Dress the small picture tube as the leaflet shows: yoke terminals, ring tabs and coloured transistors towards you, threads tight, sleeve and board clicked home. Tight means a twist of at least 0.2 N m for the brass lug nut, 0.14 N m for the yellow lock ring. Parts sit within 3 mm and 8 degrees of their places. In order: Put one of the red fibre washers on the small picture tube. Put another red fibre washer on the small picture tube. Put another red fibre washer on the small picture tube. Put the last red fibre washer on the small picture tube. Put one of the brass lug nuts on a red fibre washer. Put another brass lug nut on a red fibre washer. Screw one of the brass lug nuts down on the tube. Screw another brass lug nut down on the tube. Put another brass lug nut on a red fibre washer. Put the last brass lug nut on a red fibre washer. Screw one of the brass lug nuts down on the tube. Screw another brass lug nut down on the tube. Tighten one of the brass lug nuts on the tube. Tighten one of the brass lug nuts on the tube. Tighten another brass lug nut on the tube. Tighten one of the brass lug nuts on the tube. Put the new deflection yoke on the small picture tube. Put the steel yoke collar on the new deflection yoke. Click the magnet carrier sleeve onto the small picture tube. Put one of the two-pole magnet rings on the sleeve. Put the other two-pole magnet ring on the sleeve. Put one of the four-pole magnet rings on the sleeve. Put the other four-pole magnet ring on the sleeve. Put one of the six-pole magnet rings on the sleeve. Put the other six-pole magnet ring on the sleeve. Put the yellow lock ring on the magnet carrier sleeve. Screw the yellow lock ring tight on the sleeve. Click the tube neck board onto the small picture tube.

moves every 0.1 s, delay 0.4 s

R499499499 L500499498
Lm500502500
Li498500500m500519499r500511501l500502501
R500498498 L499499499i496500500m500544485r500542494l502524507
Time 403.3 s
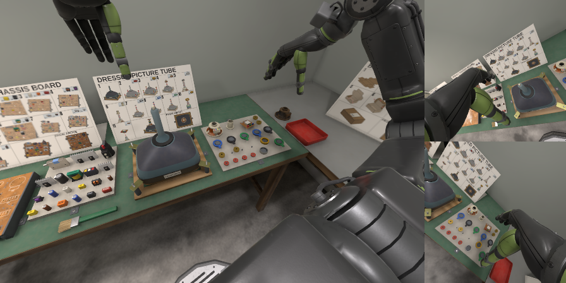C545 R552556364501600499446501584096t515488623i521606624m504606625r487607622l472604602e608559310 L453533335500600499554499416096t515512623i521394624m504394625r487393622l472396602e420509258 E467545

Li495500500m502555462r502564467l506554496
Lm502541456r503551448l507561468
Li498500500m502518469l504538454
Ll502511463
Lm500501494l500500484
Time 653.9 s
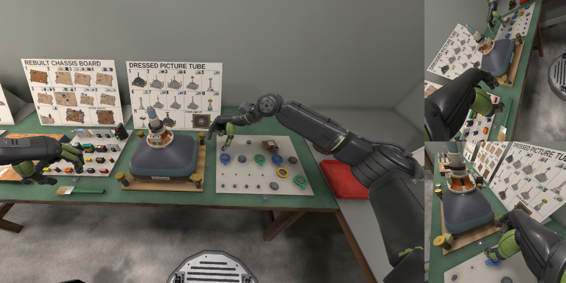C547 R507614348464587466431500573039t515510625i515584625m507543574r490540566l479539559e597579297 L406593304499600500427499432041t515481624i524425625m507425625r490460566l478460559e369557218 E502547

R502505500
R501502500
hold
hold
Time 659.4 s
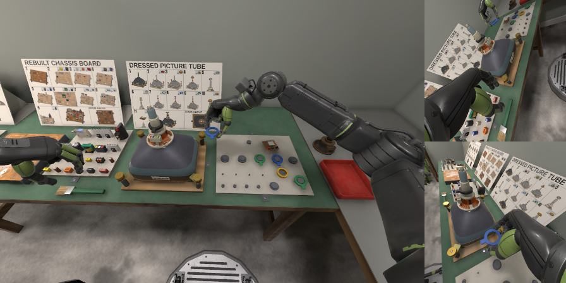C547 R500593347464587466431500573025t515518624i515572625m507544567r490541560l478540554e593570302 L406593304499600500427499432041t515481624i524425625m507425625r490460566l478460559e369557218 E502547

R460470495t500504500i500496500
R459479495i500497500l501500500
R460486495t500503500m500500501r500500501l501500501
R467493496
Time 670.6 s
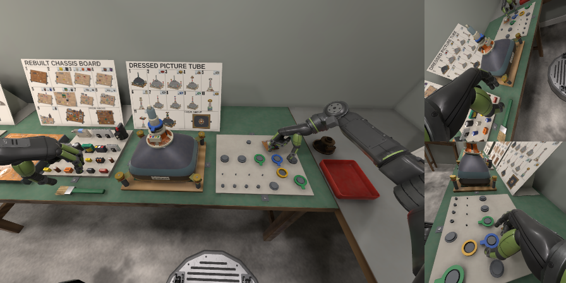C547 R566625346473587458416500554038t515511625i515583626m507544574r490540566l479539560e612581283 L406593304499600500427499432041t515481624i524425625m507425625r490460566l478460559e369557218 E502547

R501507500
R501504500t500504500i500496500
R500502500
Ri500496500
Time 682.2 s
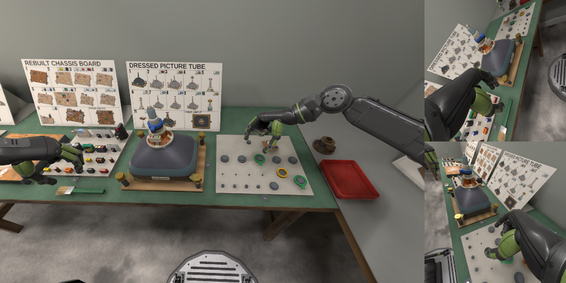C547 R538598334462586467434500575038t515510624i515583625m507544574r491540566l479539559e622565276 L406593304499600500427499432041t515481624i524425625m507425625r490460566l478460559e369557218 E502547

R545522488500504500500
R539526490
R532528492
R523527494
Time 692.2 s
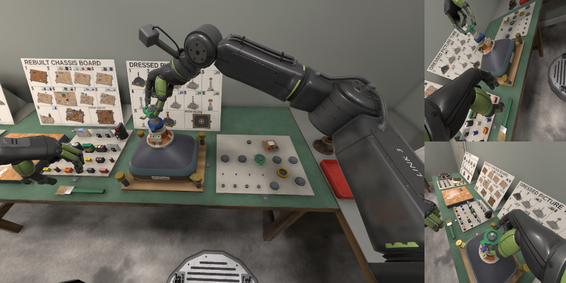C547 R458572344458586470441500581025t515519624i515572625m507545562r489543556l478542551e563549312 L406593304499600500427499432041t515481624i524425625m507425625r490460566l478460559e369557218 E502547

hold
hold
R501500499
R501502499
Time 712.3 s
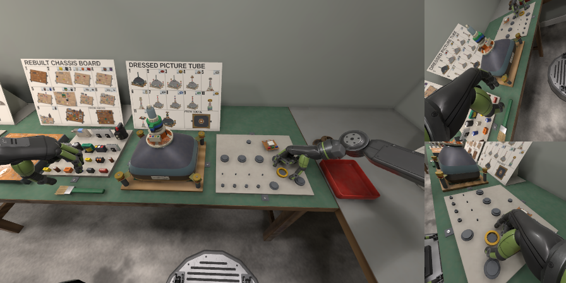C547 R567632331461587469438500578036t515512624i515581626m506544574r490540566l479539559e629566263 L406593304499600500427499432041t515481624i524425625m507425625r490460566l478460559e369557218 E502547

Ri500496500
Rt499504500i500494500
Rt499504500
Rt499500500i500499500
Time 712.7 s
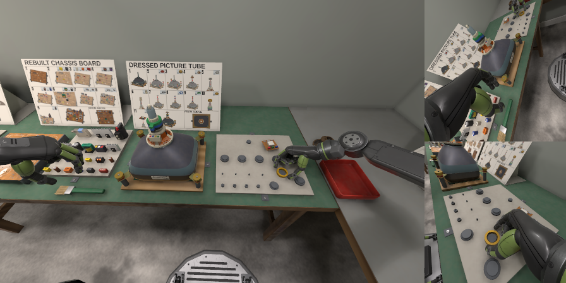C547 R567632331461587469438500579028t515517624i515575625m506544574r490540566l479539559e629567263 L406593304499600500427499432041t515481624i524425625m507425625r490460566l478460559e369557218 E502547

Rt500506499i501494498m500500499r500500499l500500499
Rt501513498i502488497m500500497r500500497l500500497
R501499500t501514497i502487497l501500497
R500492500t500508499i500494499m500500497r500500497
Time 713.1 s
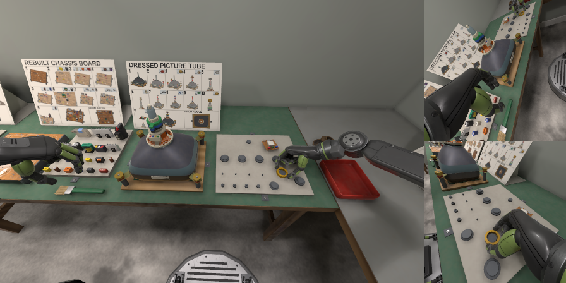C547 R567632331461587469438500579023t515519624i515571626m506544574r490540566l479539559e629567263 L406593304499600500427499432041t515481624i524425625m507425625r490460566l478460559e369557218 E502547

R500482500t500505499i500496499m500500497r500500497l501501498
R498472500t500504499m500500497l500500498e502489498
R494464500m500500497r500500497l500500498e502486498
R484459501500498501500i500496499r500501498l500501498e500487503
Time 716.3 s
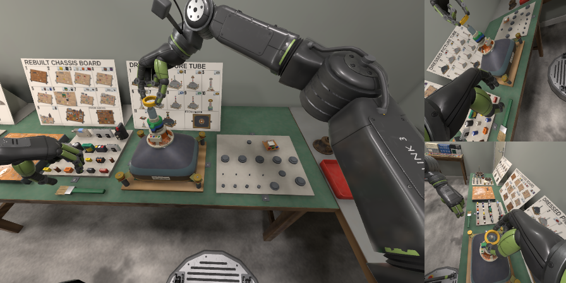C547 R459562344476587456413500549023t516520624i515570625m506545565r490542558l478541552e553536310 L406593304499600500427499432041t515481624i524425625m507425625r490460566l478460559e369557218 E502547

hold
hold
hold
hold
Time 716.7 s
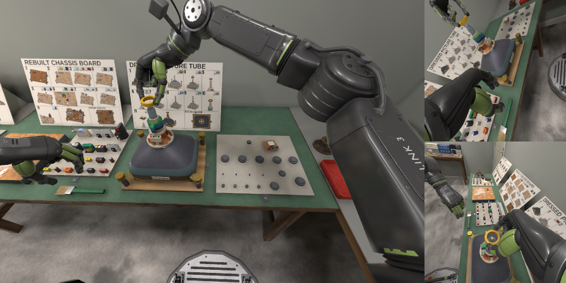C547 R459562344475587457413500549022t516520624i515570625m506544567r490541560l479541554e552537310 L406593304499600500427499432041t515481624i524425625m507425625r490460566l478460559e369557218 E502547

R502498498
hold
hold
hold
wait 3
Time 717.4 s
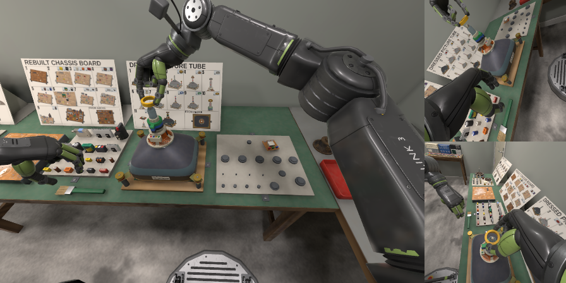C547 R459562343475587457413500550022t516520624i515570625m506544567r490541560l479541554e553536310 L406593304499600500427499432041t515481624i524425625m507425625r490460566l478460559e369557218 E502547

R499504500500500499500
R497510501499500498500
R498514501
R500515500
R501515499
R501514499e501503501
R501511499e500502501
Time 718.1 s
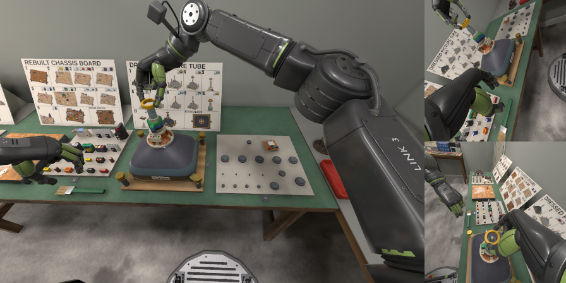C547 R458565344477587456413502550022t516520624i515570625m506544567r490541560l479541554e551537310 L406593304499600500427499432041t515481624i524425625m507425625r490460566l478460559e369557218 E502547

R501507499
R501503499
hold
hold
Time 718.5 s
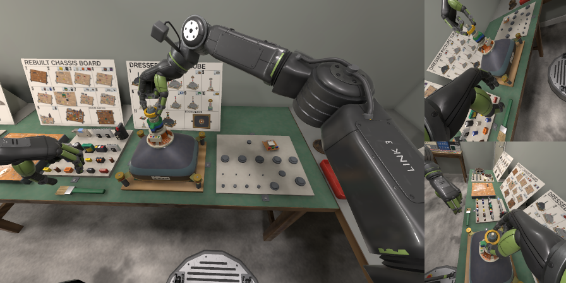C547 R458572344477587456413502549022t516520624i515570625m506544567r490541560l479541554e551540311 L406593304499600500427499432041t515481624i524425625m507425625r490460566l478460559e369557218 E502547

hold
R501500499
R501502499
R501503499
R501503499
R501503499
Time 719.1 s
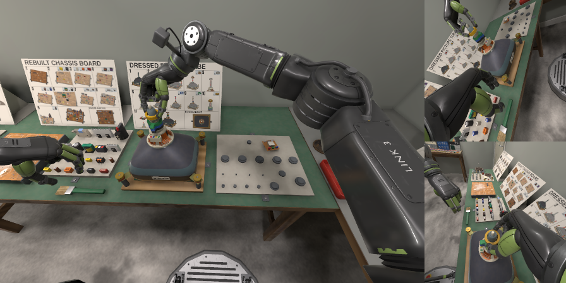C547 R458574344477587456413502549022t516520624i515570625m506544567r490541560l479541554e552542311 L406593304499600500427499432041t515481624i524425625m507425625r490460566l478460559e369557218 E502547

R501503499
R501502499
R501501499
hold
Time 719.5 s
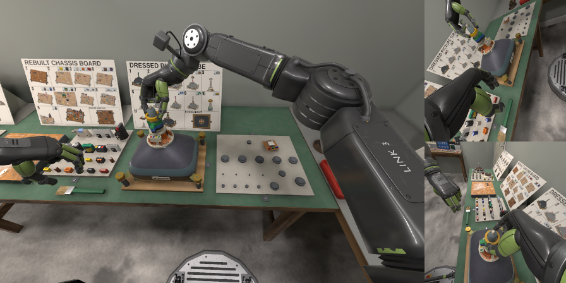C547 R458575344477587456413502549022t516520624i515570625m506544567r490541560l479541554e552542311 L406593304499600500427499432041t515481624i524425625m507425625r490460566l478460559e369557218 E502547

Rt499505499i501496500
R501499499t499507499i501494500m500500499r499500499
Rm500501499l500500499
Rt499508499i500493499m500501498r500501498
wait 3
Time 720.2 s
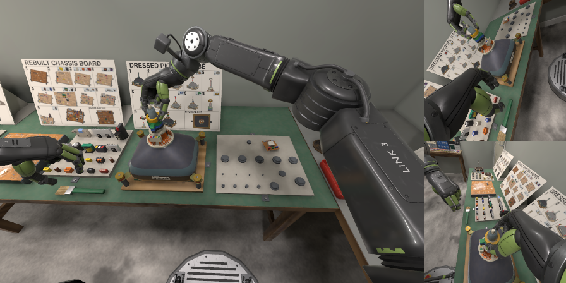C547 R458576344477587456413502549022t516520624i515570625m506544567r490541559l479541554e552543311 L406593304499600500427499432041t515481624i524425625m507425625r490460566l478460559e369557218 E502547

Rt500505499i501496499
Rt500501500i500499500
Rt500498500i500502500
Rt500496500i500504500
Rt500495500i500507500m500500502r500499501l500500501
Ri500506500m500499505r500500502l500498503
Rt500499500m500500506r500500502l501498503
Rt500501500i500501500m500500505r500497504l501498503
R502498498m500500504r500497504l500500502
R506498494l500500502
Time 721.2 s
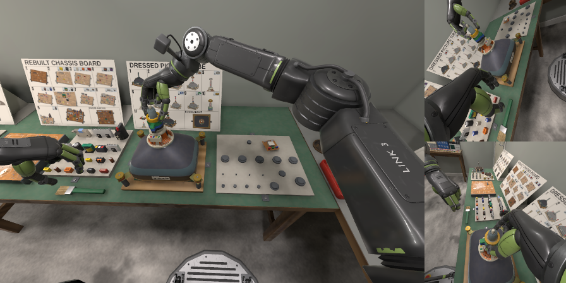C547 R458576344477587456413502549029t515516624i515575625m506544566r490542559l478541553e552543311 L406593304499600500427499432041t515481624i524425625m507425625r490460566l478460559e369557218 E502547

R510497494r500500502
R510497500m500500501l500500502
R510498506r500501501
R512498506i501495500r500501501
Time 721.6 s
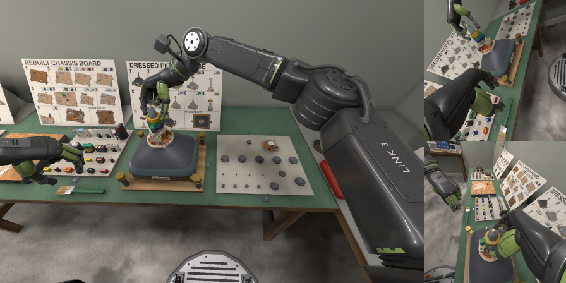C547 R458576344477587456413502549030t515516624i515577625m506544572r491539563l479538557e553543311 L406593304499600500427499432041t515481624i524425625m507425625r490460566l478460559e369557218 E502547

R514497504
R515497500i501493499r499500501
R509498501i501492499
R493499510i501491499r500500501
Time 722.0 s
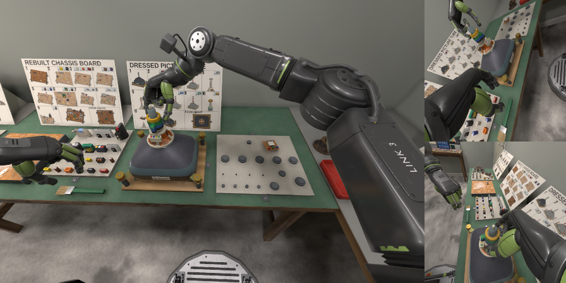C547 R461576344477587456413502549032t515516624i515581626m506544574r491539565l479539559e556543312 L406593304499600500427499432041t515481624i524425625m507425625r490460566l478460559e370557218 E502547

R478499517
R469500514i500500501
R473500506i500503501
R490499498
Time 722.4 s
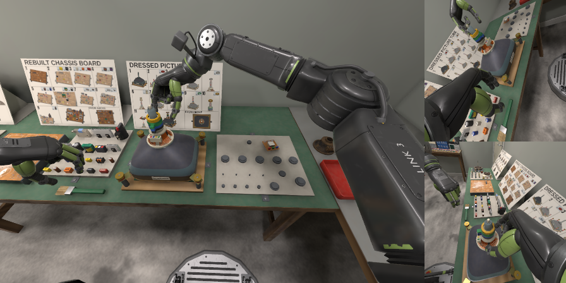C547 R466575345477587456413502550031t515516624i515579625m506544574r490540566l478539559e559543311 L406593303499600500427499432041t515481624i524425625m507425625r490460566l478460559e369557218 E502547

R503499491t501504500
R506500486t503504500i499501500e519495502
R503501484t504503500e516496502
R498501484t505502501e510498501
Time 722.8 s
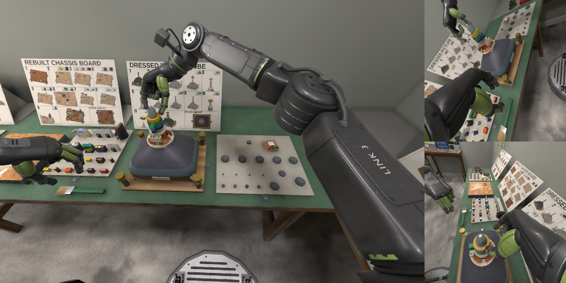C547 R456576351477587455413502549032t514513624i516575626m506544574r490540566l478539559e542545310 L406594304499600500427499432041t515481624i524425625m507425625r490460566l478460559e370557218 E502547

R498502484t506503501
R507501485t506505500
R516500489t504506500
R516499499t500502500
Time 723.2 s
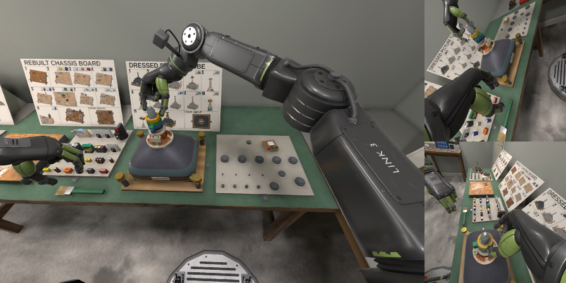C547 R456575348477587456413502549030t511515624i515577626m506544574r490540566l478539559e547543311 L406593303499600500427499432041t515481624i524425625m507425625r490460566l478460559e369557218 E502547

R513498506t498499500
R513498507
R514498504i500495499
R515498499t499499500i501494499
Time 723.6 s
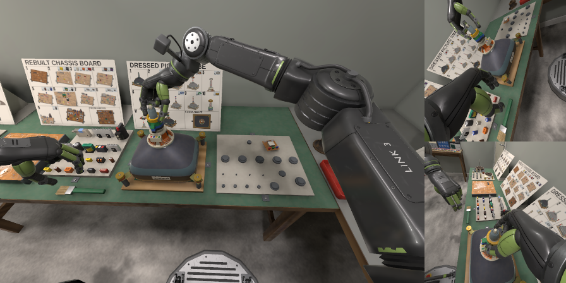C547 R459576342477587456413502549028t518518625i515577626m506544574r490540566l478539559e555543312 L406594304499600500427499432041t515481624i524425625m507425625r490460566l478460559e370557218 E502547

R509498501i501493499
R494498511i502492499
R479499517i502493500
R469500514i500500501
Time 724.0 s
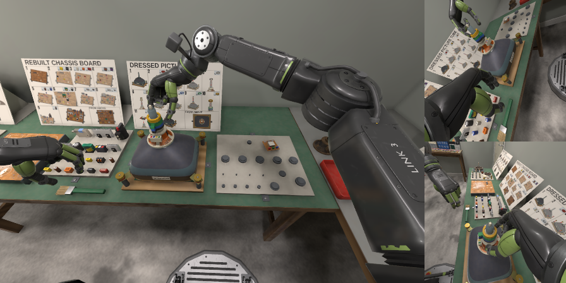C547 R464576345477587456413502550031t516517625i514582626m506544574r490540566l478539559e558544311 L406594303499600500427499432041t515481624i524425625m507425625r490460566l478460559e370557218 E502547

R473499506i500503501
R490499498i499503500
R503499491t502504500e510495501
R506501486
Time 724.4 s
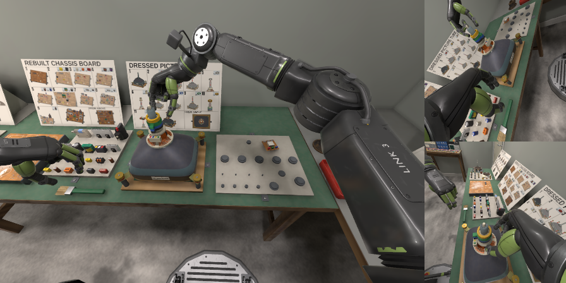C547 R461576350477587456413502549028t515516625i516574625m506544574r490540566l478539559e551545312 L406593304499600500427499432041t515481624i524425625m507425625r490460566l478460559e369557218 E502547

R502501484t505503500
R498501484
R499501484t506504500
R508501485
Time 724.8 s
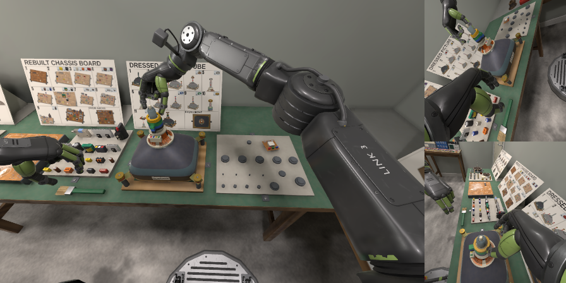C547 R456575350477587456413502549031t512515624i515577625m506544574r490540566l478539559e544544310 L406593303499600500427499432041t515481624i524425625m507425625r490460566l478460559e369557218 E502547

R516500489t504507500
R516498499t501502500
R513498506t498499500
R513498507
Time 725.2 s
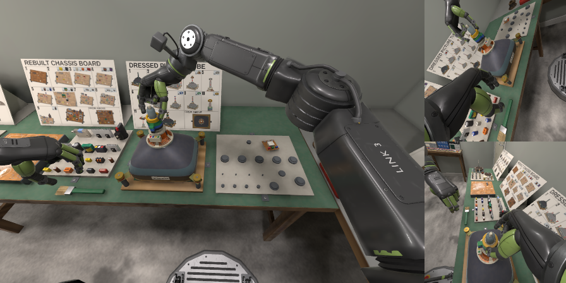C547 R456576345477587456413502549032t514513624i515577625m506544574r490540566l478539559e549543311 L406593304499600500427499432041t515481624i524425625m507425625r490460566l478460559e369557218 E502547

R514498504t498498500i500495500
R515498500i501493500
R509498501i501492500
R494498510i501491500
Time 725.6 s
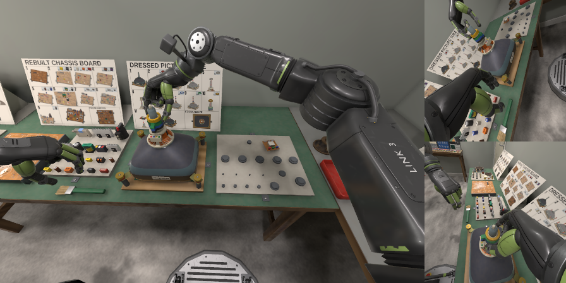C547 R461576344477587456413502549029t517518624i515581625m506544574r490540566l478539559e556543312 L406593304499600500427499432041t515481624i524425625m507425625r490460566l478460559e370557218 E502547

R479499517
R469500514i500500499
R473500506i500503500
R490499498
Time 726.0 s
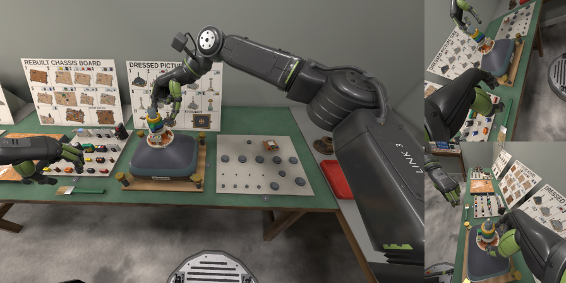C547 R466576345477587456413502550030t515517624i514579626m506544574r490540566l478539559e559544311 L406593303499600500427499432041t515481624i524425625m507425625r490460566l478460559e369557218 E502547

R503499491e510495501
R506500486t504504500i500501500
R502501484
R498502484t505502500
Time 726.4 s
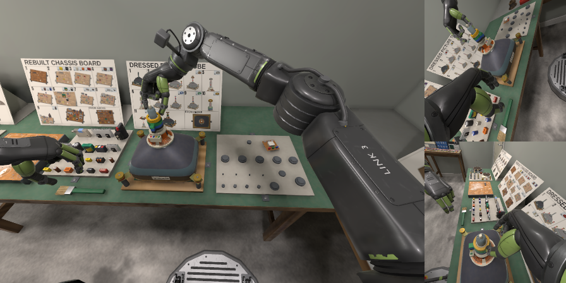C547 R456576351477587456413502549031t513513624i515575625m506544574r490540566l478539559e542545310 L406593304499600500427499432041t515481624i524425625m507425625r490460566l478460559e370557218 E502547

R499502484t506504500
R508501485t505506500
R516500489t504507500
R516498499t501502500
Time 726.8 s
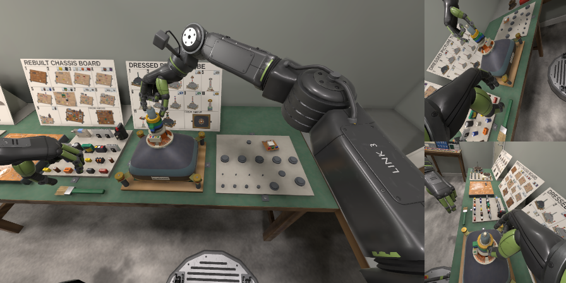C547 R456576348477587456413502549031t512514624i515577625m506544574r490540566l478539559e547543311 L406593303499600500427499432041t515481624i524425625m507425625r490460566l478460559e369557218 E502547

R513498506t498499500
R512498507i500496500
R514497504t498498500i500494500
R515497500
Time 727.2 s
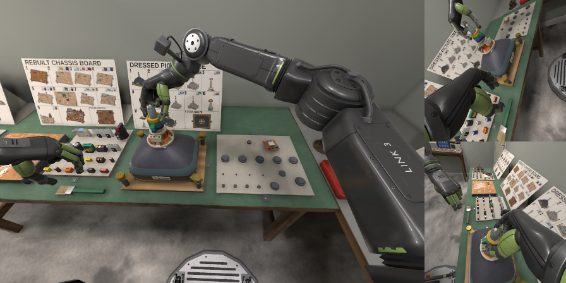C547 R459577342477587456413502549028t517518624i515577625m506544574r490540566l478539559e555543312 L406593304499600500427499432041t515481624i524425625m507425625r490460566l478460559e370557218 E502547

R510498501i500492499
R494499510i501491499
R479499517i501492499
R469500514i500499500
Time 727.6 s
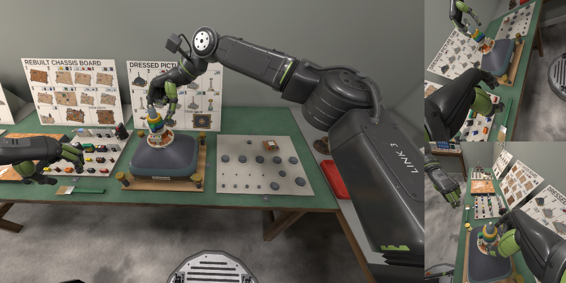C547 R464576345477587456413502549031t516517624i515582626m506544574r490540566l478539559e558544311 L406593303499600500427499432041t515481624i524425625m507425625r490460566l478460559e370557218 E502547

R473499507i500503500
R490499498i500504501
R503499490e512495501
R506500486t503504500
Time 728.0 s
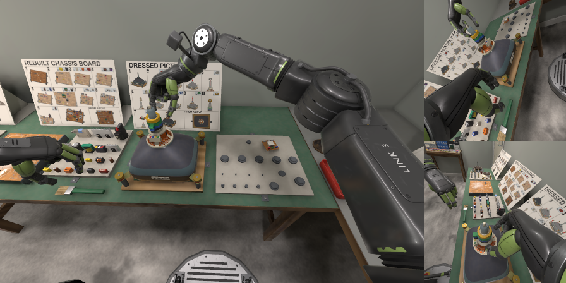C547 R461576349477587456413502549027t516517624i515574625m506544574r490540566l478539559e551545312 L406593304499600500427499432041t515481624i524425625m507425625r490460566l478460559e369557218 E502547

R502501484t504502501
R498502484t505502501
R496502486t506503501
R496502491t506506500
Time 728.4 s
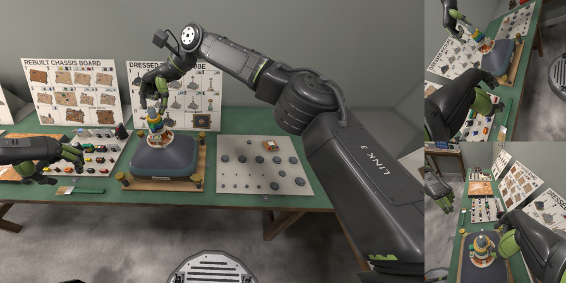C547 R456576350477587456413502549030t512516624i515577626m506544574r490540566l478539559e544544311 L406593303499600500427499432041t515481624i524425625m507425625r490460566l478460559e370557218 E502547

Rt504508500
R500500499t502509500
Rt500510500
Rt499510499
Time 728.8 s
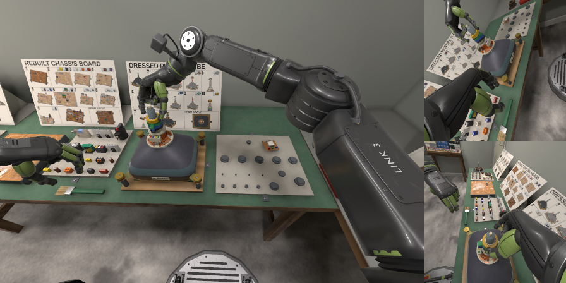C547 R456577345477587456413502549034t515512625i515577626m506544574r490540566l478539559e549544311 L406593304499600500427499432041t515481624i524425625m507425625r490460566l478460559e369557218 E502547

R504499498t498511499
R512499493
R517499493t498510499
R516499500t498505499
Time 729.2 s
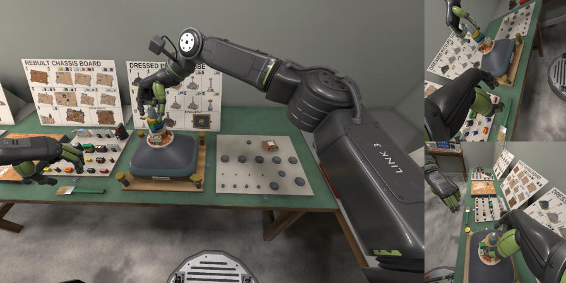C547 R455577344477587456413502549033t518512625i515577626m506544574r490540566l478539559e549544311 L406593304499600500427499432041t515481624i524425625m507425625r490460566l478460559e369557218 E502547

R513498506t499496500
R513498507t499493500i500496499
R514498504i500494499
R515498500i500493499
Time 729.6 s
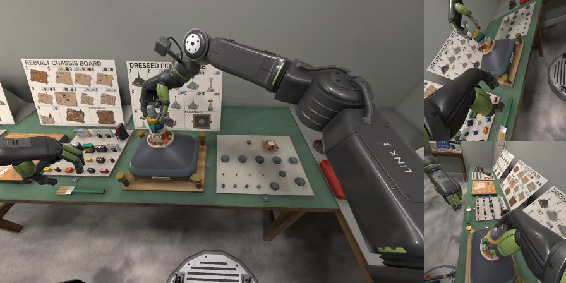C547 R459577342477587456413502549024t516522624i515578626m506544574r490540566l478539559e555543312 L406594304499600500427499432041t515481624i524425625m507425625r490460566l478460559e370557218 E502547

R509498501i500492499
R494498510i501492500
R479498517i501494500
R470499514i500500501
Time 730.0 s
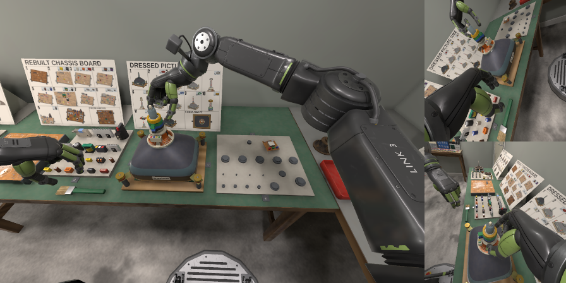C547 R464577345477587456413502549030t515518624i515582625m506544574r490540566l478539559e558544312 L406594303499600500427499432041t515481624i524425625m507425625r490460566l478460559e370557218 E502547

R473500506i500503500
R490500498i500503500e489497497
R503499491
R506501486t504503501
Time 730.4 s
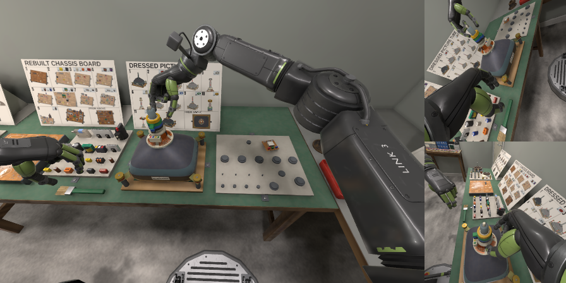C547 R461576350477587456413502549027t515517624i515574625m506544574r490540566l478539559e551545312 L406593304499600500427499432041t515481624i524425625m507425625r490460566l478460559e369557218 E502547

R503501484t505501501
R498502483
R499501484t506503500
R508500485t506506500
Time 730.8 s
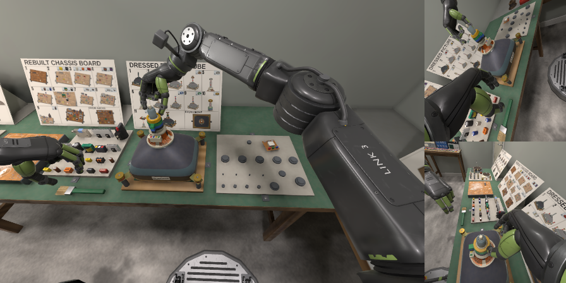C547 R456576350477587456413502549029t511516624i515577625m506544574r490540566l478539559e546544311 L406593303499600500427499432041t515481624i524425625m507425625r490460566l478460559e369557218 E502547

R516499490
R516498499t501502500
R513498506t498499500
R513498507
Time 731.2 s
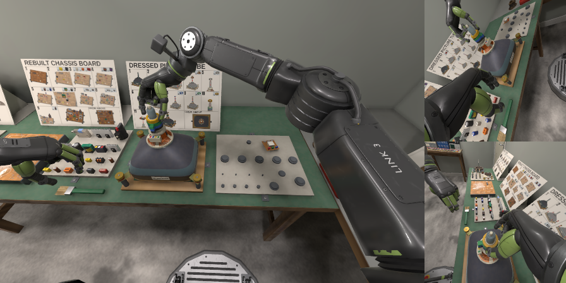C547 R456577345477587456413502549033t514513625i515577625m506544574r490540566l478539559e550544311 L406593303499600500427499432041t515481624i524425625m507425625r490460566l478460559e369557218 E502547

R514498504t498499500i500494500
R515498500i500493500e510495499
R509498501i500492500e505496498
R494498510i501491500
